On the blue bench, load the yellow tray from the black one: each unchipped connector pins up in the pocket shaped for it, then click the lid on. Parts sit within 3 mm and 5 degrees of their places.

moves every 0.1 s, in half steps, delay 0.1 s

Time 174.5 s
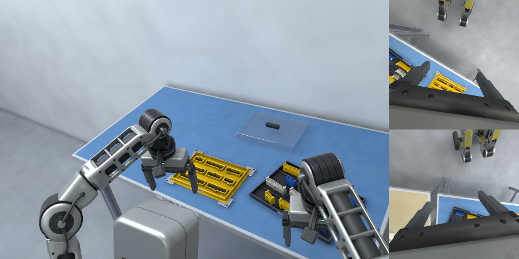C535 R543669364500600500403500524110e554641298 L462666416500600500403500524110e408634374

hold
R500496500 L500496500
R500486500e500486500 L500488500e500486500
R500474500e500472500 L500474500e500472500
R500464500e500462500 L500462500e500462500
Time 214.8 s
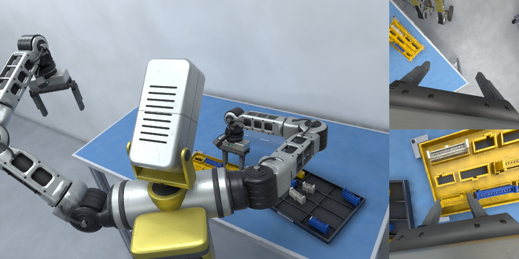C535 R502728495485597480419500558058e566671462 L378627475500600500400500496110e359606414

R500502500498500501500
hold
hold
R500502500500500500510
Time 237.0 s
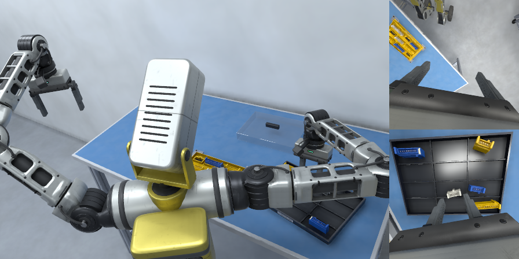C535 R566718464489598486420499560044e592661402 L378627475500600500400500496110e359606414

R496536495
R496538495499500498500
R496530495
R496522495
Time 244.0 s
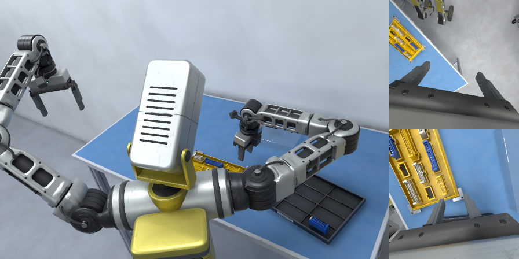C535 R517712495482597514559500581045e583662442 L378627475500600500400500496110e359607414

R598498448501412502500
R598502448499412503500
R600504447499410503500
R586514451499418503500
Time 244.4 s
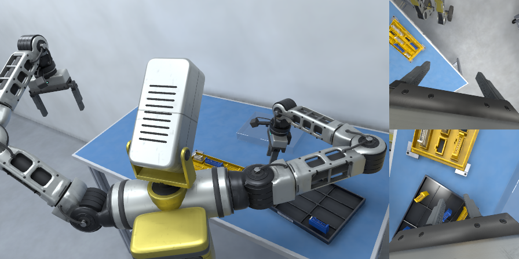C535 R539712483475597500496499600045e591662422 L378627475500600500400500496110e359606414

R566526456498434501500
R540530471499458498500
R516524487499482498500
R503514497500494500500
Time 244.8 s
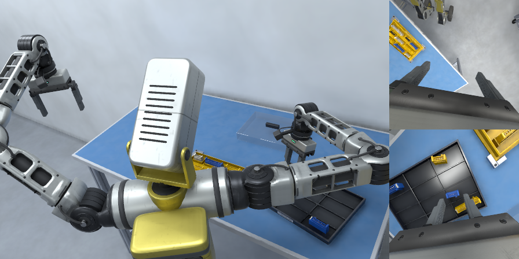C535 R554716474477596487450499587045e592662413 L378627475500600500400500496110e359606414

R500506500
hold
hold
hold
R495516498499500498500
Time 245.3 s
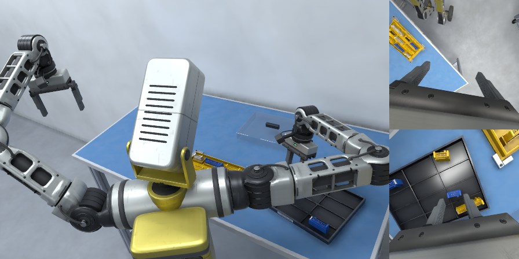C535 R554718473477596487448499585045e592662413 L378627475500600500400500496110e359606414

R490532496
R490538496
R491536495
R494528496
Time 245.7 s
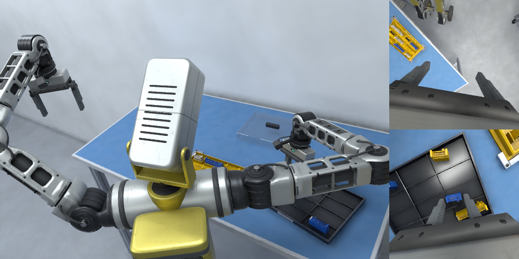C535 R552725472478597486448500585045e592662414 L378627475500600500400500496110e359606414

R497516497
R499508498
hold
R500500500
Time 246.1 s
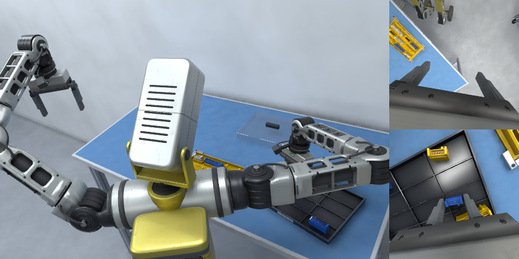C535 R552728472478597486447500585045e592663414 L378627475500600500400500496110e359606414

hold
R500500500500500500460
R500500500500500500460
R500500500500500500463
hold
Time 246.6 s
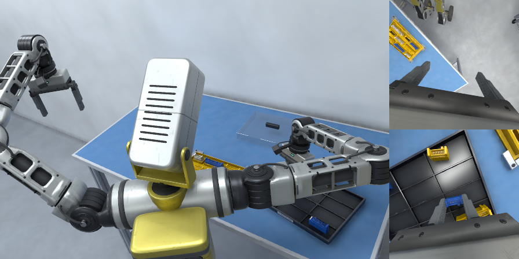C535 R552728472478597486448500585038e592663414 L378627475500600500400500496110e359606414

R500496500
R500478500
R498458501500504500500
R488440503500516500500
R473432507500534500500
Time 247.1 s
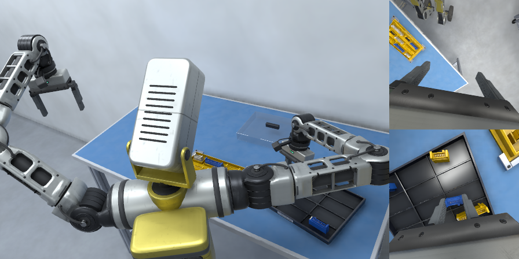C535 R551723472478597487449500586038e592662413 L378627475500600500400500496110e359606414

R453448512500560500500
R438472516500582500500
R431488517500592500500
R433494516500594500500
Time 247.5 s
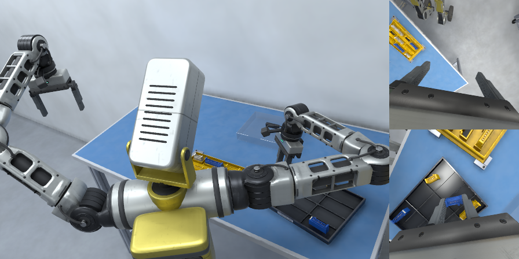C535 R542712474475597497489500599038e592662414 L378627475500600500400500496110e359606414

R436498517501592502500
R438500516501590502500
R439500516500588500500e488496556 Le501500502
R441500515500588500500e481492570
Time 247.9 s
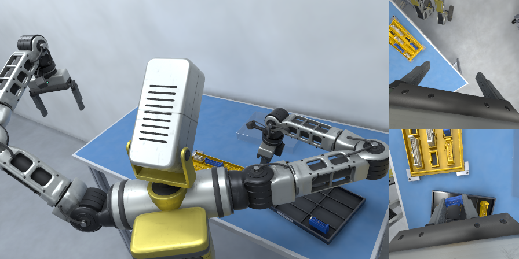C535 R528712478479597514555500584038e591662420 L378627475500600500400500496110e359606414

R443500514501588502500
R444502511501586502500
R442502512500588500500
R441502513498592501500
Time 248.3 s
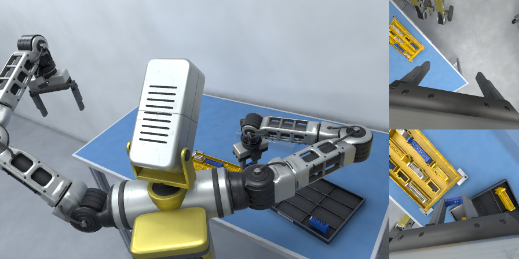C535 R515712481492597524594500533038e585661438 L378627475500600500400500496110e359606414

R440506511500594500500e419492605
R439514509500594500500
R449528507501578502500
R465548503501552502500
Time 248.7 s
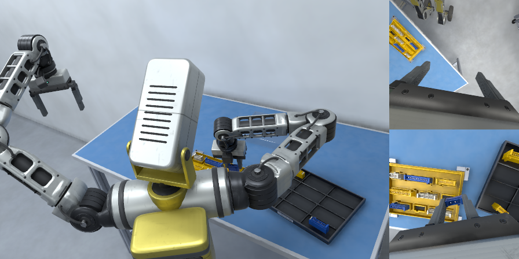C535 R502713484509597524594500465038e568660461 L378627475500600500400500496110e359606414

R484548502500528500500
R494532500
R497518499501502502500
R500508500
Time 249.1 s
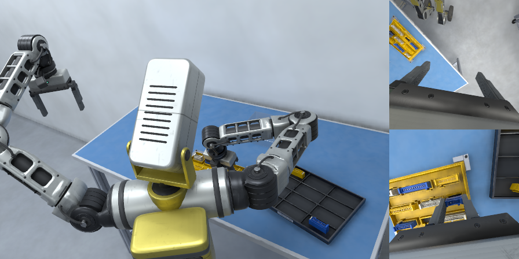C535 R497722484515597520582499442038e560666467 L378627475500600500400500496110e359606414

hold
hold
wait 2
R502506499499500498500
R502514499501500497500
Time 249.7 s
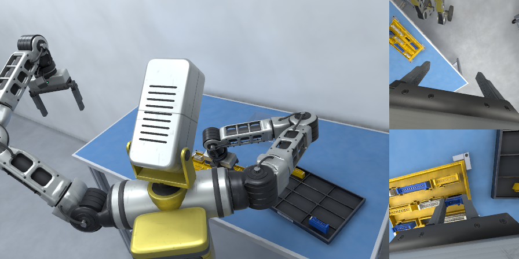C535 R497724484514597521582500442038e561666467 L378627475500600500400500496110e359606414

R500518500
R500518500
R500516500
R500512500
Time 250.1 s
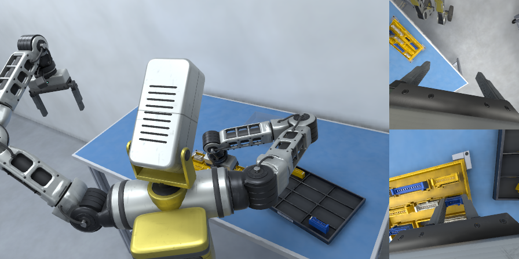C535 R497727484515596521582500442038e560668467 L378627475500600500400500496110e359606414

R500506500
hold
hold
R500502500500500500510
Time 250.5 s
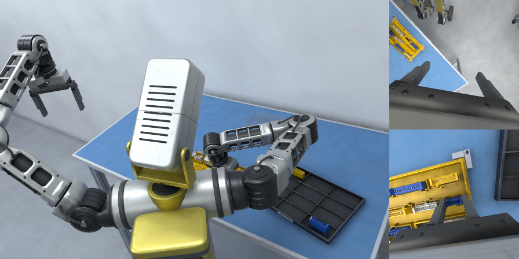C535 R497728484515596522582500442038e560669467 L378627475500600500400500496110e359606414

R500502500500500500507
hold
hold
R499484498
R499456496
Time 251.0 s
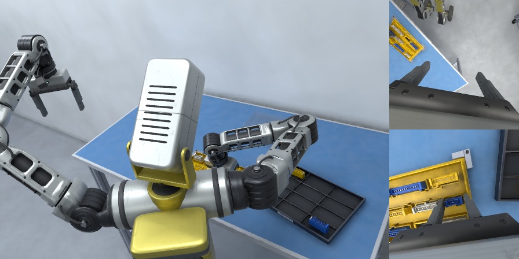C535 R497729484515596522582500442045e560669467 L378627475500600500400500496110e359606414

R513440499499480498500
R538440504499446498500
R558452505502422499500e586466425
R563472501503412501500
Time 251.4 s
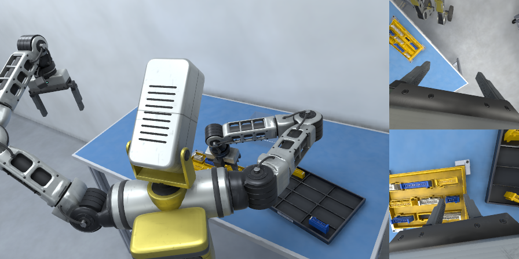C535 R500717484512596524591499459045e566663463 L378627475500600500400500496110e359606414

R559486498502410499500
R553492494504410499500
R551496486503412501500
R549498476503412501500
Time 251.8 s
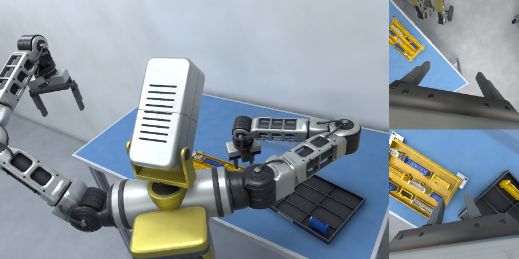C535 R514713484493596528597500524045e584661441 L378627475500600500400500496110e358606414

R545496471503412501500
R542498466503410501500
R539498458503408501500
R538500450501408502500
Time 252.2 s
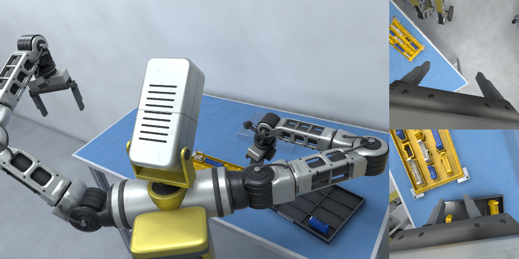C535 R524712478476595519562500579045e591661419 L378627475500600500400500496110e358606414

R536504438500402504500
R533510433500400504500
R525518438501414502500e501504471
R515522451501434502500e501506487
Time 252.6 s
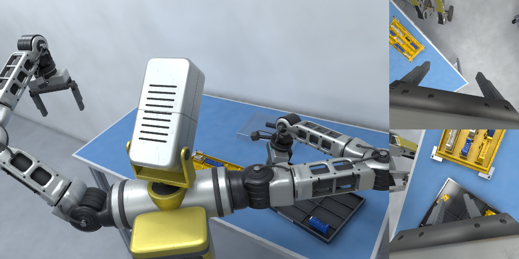C535 R532713465466594498494500600045e592661407 L378627475500600500400500496110e358606414

R505522470498460501500e501504497
R501520487498484501500e501500504
R499512496500496500500e501500504
Re501500502
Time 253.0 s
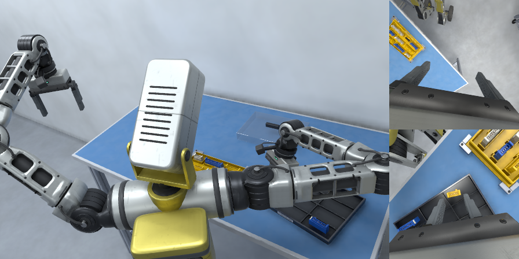C535 R533718457468594487462500593045e592662406 L378627475500600500400500496110e359607414

R500500500
hold
hold
R495516498499500498500
R490532496
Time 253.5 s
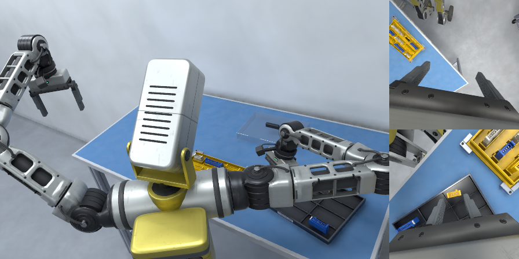C535 R533719457468594488462499593045e592662405 L378627475500600500400500496110e359606414

R487536494
R488534496
R490526497
R495516498
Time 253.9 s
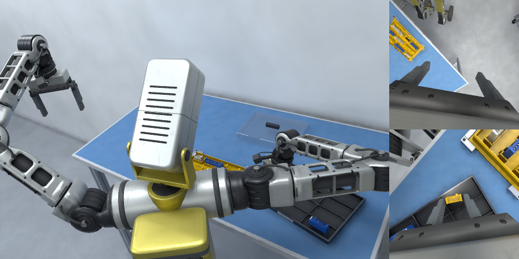C535 R530726456469594487462500592045e592662408 L378627475500600500400500496110e359606414

R497508499
hold
hold
hold
R500500500500500500460
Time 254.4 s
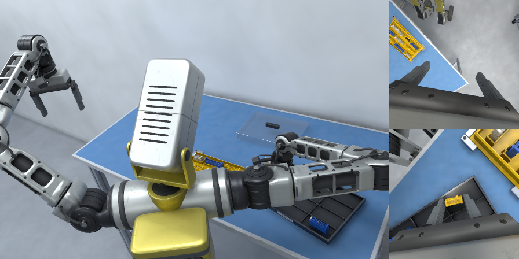C535 R530728456468594487462500593045e592662409 L378627475500600500400500496110e359606414

R500500500500500500460
R500500500500500500463
hold
R500488500
R500470500
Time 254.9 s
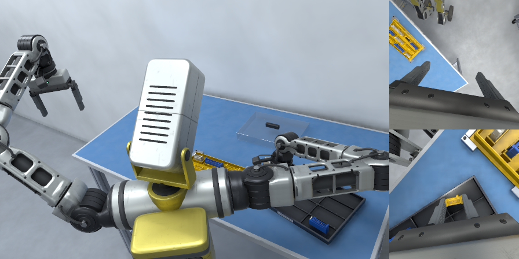C535 R530728456468594487462500592038e592662409 L378627475500600500400500496110e359606414

R495448504500498500500
R484430509500494500500
R457436522500488500500
R424460537500480500500e483496614 Le498500501
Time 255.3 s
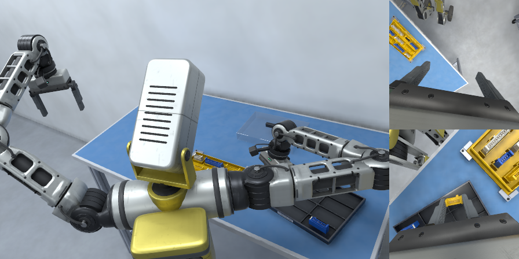C535 R527715457469594487459500591038e592662409 L378627475500600500400500496110e359606414

R403480548498474501500e465490643
R396492552500474500500
R395500550500474500500
R395502550501474502500
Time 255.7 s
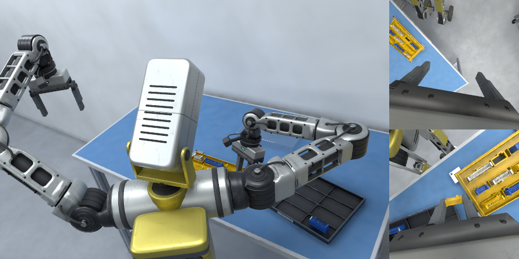C535 R506711468473594480443501582038e585661438 L378627475500600500400500496110e359607414

R396502552501474502500
R396502552501472502500
R396506552501472502500e394502585
R398516552503474501500e391502572
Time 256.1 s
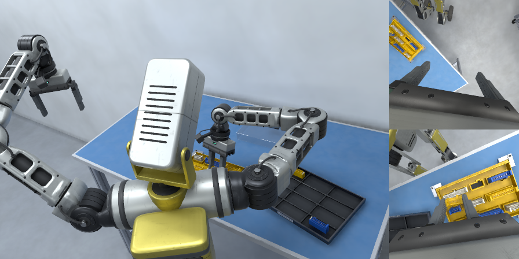C535 R484712479477594474427501568038e566661463 L378627475500600500400500496110e359606414

R418532542503480501500
R451550524501488502500
R481552512501494502500
R496536506
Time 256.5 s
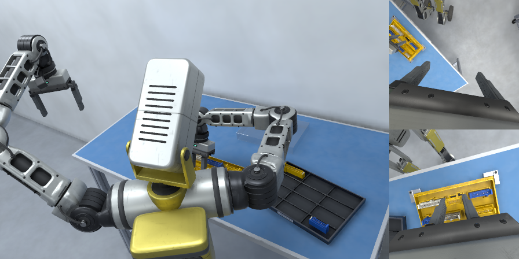C535 R469719486481594472418501558038e547663475 L378627475500600500400500496110e359606414

R501518502
R500508500
hold
hold
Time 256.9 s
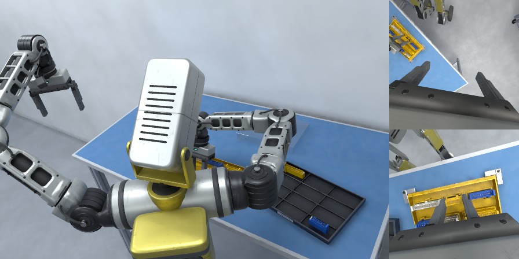C535 R469723487481594472418500557038e546666475 L378627475500600500400500496110e359606414

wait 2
R500508500500502500500
R500516500
R502520499
R500518500
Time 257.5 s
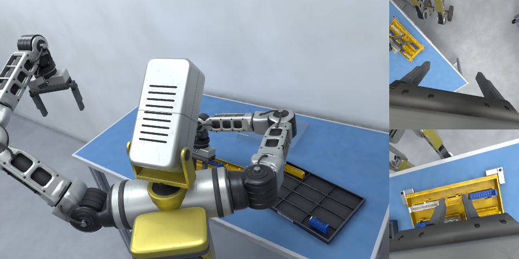C535 R469725487481594472419500558038e546667475 L378627475500600500400500496110e359606414

R500514500
R500512500
hold
hold
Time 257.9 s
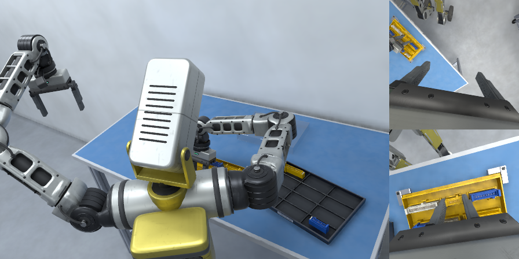C535 R469728487480594472419500558038e546669475 L378627475500600500400500496110e359606414

hold
R500504500500500500510
R500504500500500500507
hold
hold
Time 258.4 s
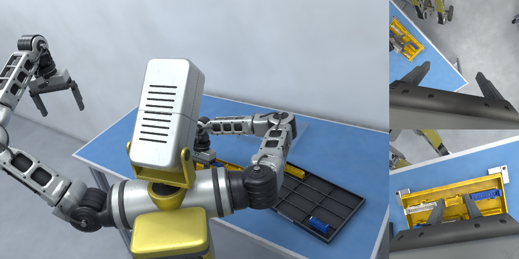C535 R469729487480594472419500558045e546669475 L378627475500600500400500496110e359606414

R501484502
R503458503
R519438516500508500500
R544432534500522500500
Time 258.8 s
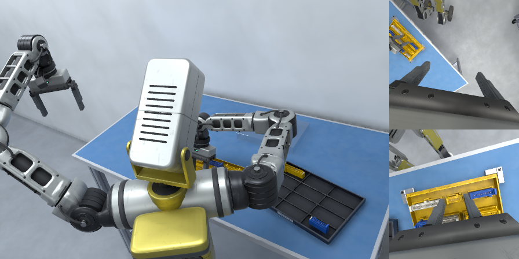C535 R469723487480594472419500559045e546667475 L378627475500600500400500496110e359606414

R568446552500536500500
R589468566500548500500
R601482574498554501500e562486460
R606488576500556500500
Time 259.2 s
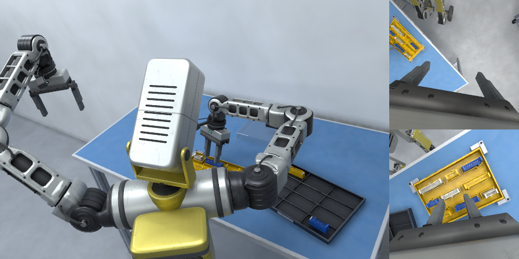C535 R486713500473594480440500580045e557662469 L378627475500600500400500496110e359606414

R606492576500556500500
R603494575500556500500
R603494575500556500500
R606492576499556498500
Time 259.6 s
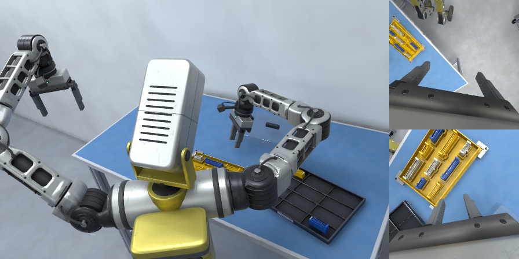C535 R509711516466594493479500598045e567661461 L378627475500600500400500496110e359607414

R608492577499556498500
R608492577502556499500
R607494578502556499500
R605496579502556499500
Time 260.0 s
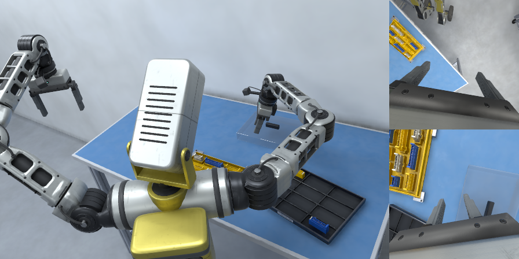C535 R533709533466594507522501598045e570660459 L378627475500600500400500496110e359607414

R591506571501552497500
R569522559501540497500
R540528542502526499500
R514524525502512499500
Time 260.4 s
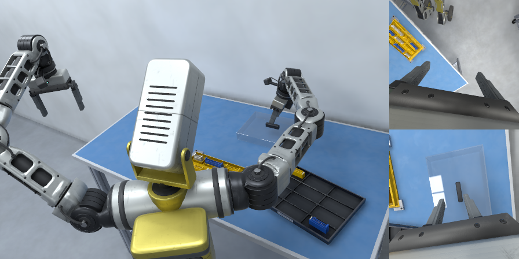C535 R552711547471594518554501584045e564661464 L378627475500600500400500496110e359607414

R498516512
R497508503
hold
R498502501
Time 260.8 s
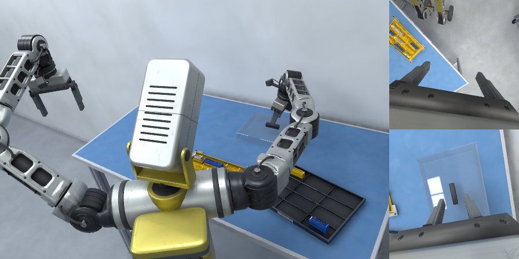C535 R552714549472594519557500582045e561663467 L378627475500600500400500496110e359607414

hold
R498500501
hold
hold
R494514502500500500485
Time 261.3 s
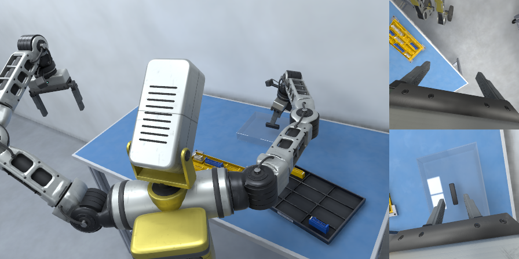C535 R552714549472594520556500583045e561663467 L378627475500600500400500496110e359607414

R490530506
R488538507
R490534506
R491526506
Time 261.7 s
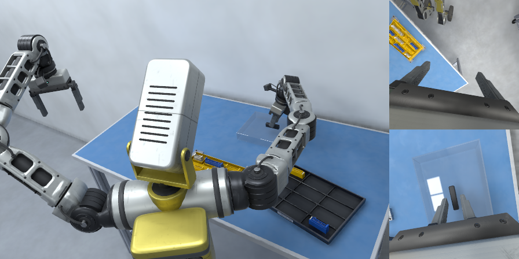C535 R550721550472594519557500582030e559665468 L378627475500600500400500496110e359607414

R495516504
R498508501
R498502501
R500500500
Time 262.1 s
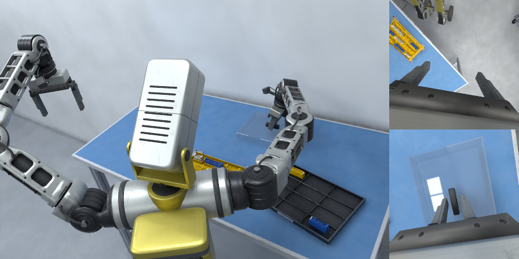C535 R549724551472594520556500583030e558667469 L378627475500600500400500496110e359607414

hold
R500500500498500501470
hold
hold
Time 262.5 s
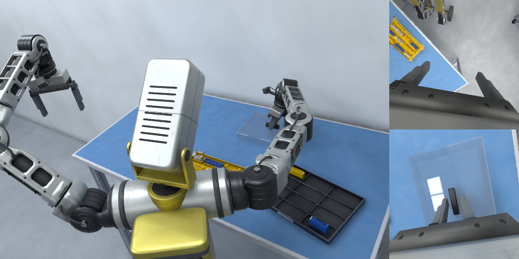C535 R549724551471594519556501583014e557667469 L378627475500600500400500496110e359607414

hold
R500496500
R500478500
R497454499
R486430497
